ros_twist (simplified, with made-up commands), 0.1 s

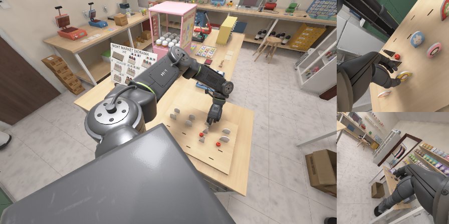R 480 -350 1312, 38 0 -92, 92 0 38, 81, tips 13 -10 103, 18 89 104, 3 90 105, -11 90 102, -24 88 86. L 498 225 906, 16 -8 -98, 87 48 10, 21, tips 12 -22 105, 20 -55 106, 5 -57 105, -8 -34 56, -18 -33 50. Base. Head 57 54. Camera 94 61 1470, 32 50 -80, 84 -55 0

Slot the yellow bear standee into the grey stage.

right_twist: {linear: {x: 0.000, y: 0.000, z: 0.000}, angular: {x: 0.00, y: 0.00, z: 0.00}}
right_gripper: {position: 0.081}
right_thumb: {thumb_x: 0.000, thumb_y: 0.000, thumb_z: 0.000}
right_index: {index_x: 0.000, index_y: 0.000, index_z: 0.000}
right_middle: {middle_x: 0.000, middle_y: 0.000, middle_z: 0.000}
right_ring: {ring_x: 0.000, ring_y: 0.000, ring_z: 0.000}
right_little: {little_x: 0.000, little_y: 0.000, little_z: 0.000}
left_twist: {linear: {x: 0.000, y: 0.002, z: -0.038}, angular: {x: 0.00, y: 0.00, z: 0.00}}
left_gripper: {position: 0.011}
left_thumb: {thumb_x: 0.000, thumb_y: -0.014, thumb_z: 0.000}
left_index: {index_x: 0.001, index_y: 0.020, index_z: -0.005}
left_middle: {middle_x: 0.000, middle_y: 0.013, middle_z: 0.000}
left_ring: {ring_x: 0.000, ring_y: 0.000, ring_z: 0.000}
left_little: {little_x: 0.000, little_y: 0.000, little_z: 0.000}
cmd_vel: {linear: {x: 0.000, y: 0.000}, angular: {z: 0.00}}
head: {pan: 0.00, tilt: 0.00}
